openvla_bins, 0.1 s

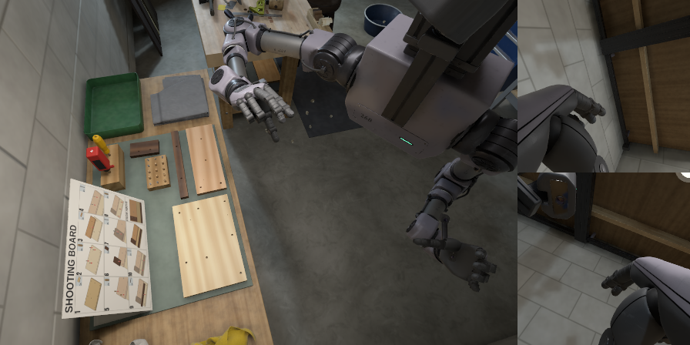R 43 -95 600, 52 84 -17, 10 -25 -96, 96, tips 15 -12 123, 26 105 124, 5 106 125, -11 40 66, -27 37 60. L 386 160 588, -85 -20 -48, -48 -9 87, 96, tips 15 12 123, 26 -106 124, 5 -106 125, -16 -106 122, -40 -102 103. Base. Camera 1109, 2 -49 -87

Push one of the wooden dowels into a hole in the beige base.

117 133 134 149 170 94 255 128 128 128 128 128 128 128 128 128 128 128 128 128 128 128 128 128 128 128 128 128 255 128 128 128 128 128 128 128 128 128 128 128 128 128 128 128 128 128 128
